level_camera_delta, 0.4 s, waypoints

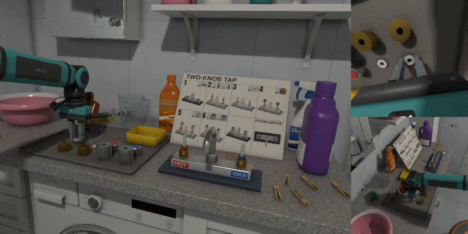R -353 351 954, 0 100 0, -95 0 32, 26. Camera 381, 1 26 97, 100 -4 0

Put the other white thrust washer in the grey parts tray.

R500514500500500500491
